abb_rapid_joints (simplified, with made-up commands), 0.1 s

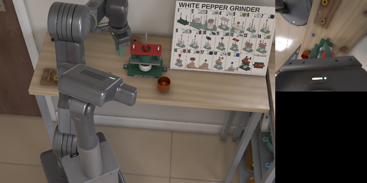R joints 34 25 91 0 64 56, 388 -301 182, 0 -1 -100, 100 0 0, 21. Torso joints 467. Base. Camera -630 86 1372, 54 -25 -80, -41 -91 1
MoveAbsJ [33.9,25.0,91.1,-0.3,63.5,56.0], v10, fine, tool0;
g_MoveTo 21.1;
Set_torso [467.3];
Set_base [0.0,0.0,0.0];

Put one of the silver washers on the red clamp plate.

MoveAbsJ [29.7,25.5,97.6,-0.3,56.6,55.7], v300, fine, tool0;
